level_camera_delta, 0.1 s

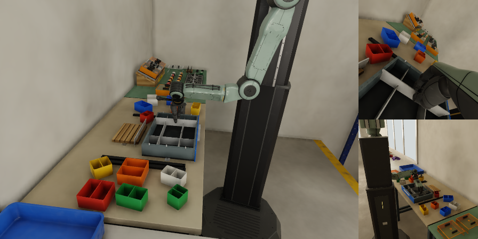R 5 584 1212, 1 100 3, 15 -3 99, 0, tips 19 48 148, 31 64 150, 8 65 149, -13 52 68. Base. Camera 653, 2 43 90, 100 -4 0

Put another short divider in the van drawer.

R500502502500500501500t502515495i498492497m500495497r500500500 B500500500
